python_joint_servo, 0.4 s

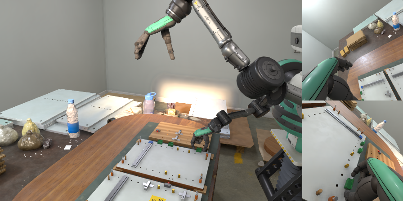R joints 4 43 -36 124 3 -78 62, 389 -177 231, 1 0 -100, 98 -20 1, 24, tips 15 20 124, 15 74 125, 6 44 73, -10 40 64, -22 40 58. L joints 108 14 -49 51 52 -103 25, 598 142 768, 0 0 -100, -100 0 0, 96, tips 15 12 123, 21 -106 124, 4 -106 125, -13 -107 122, -28 -104 102. Torso joints 409. Base. Camera 484 937 884, 15 -93 -33, -99 -16 2
right.servo_j([0.072, 0.743, -0.637, 2.166, 0.059, -1.361, 1.077])
right.gripper.move(0.024)
right.move_thumb(0.015, 0.020, 0.124)
right.move_index(0.015, 0.074, 0.125)
right.move_middle(0.006, 0.044, 0.073)
right.move_ring(-0.010, 0.040, 0.064)
right.move_little(-0.022, 0.040, 0.058)
left.servo_j([1.878, 0.252, -0.860, 0.883, 0.906, -1.791, 0.434])
left.gripper.move(0.096)
left.move_thumb(0.015, 0.012, 0.123)
left.move_index(0.021, -0.106, 0.124)
left.move_middle(0.004, -0.106, 0.125)
left.move_ring(-0.013, -0.107, 0.122)
left.move_little(-0.028, -0.104, 0.102)
torso.move(0.409)
base.move(0.000, 0.000, 0.000)

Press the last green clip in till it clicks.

right.servo_j([-0.023, 0.807, -0.567, 2.258, 0.078, -1.279, 1.138])
right.move_thumb(0.015, 0.020, 0.125)
right.move_ring(-0.010, 0.040, 0.066)
right.move_little(-0.021, 0.039, 0.058)
left.servo_j([1.878, 0.252, -0.860, 0.888, 0.906, -1.794, 0.437])
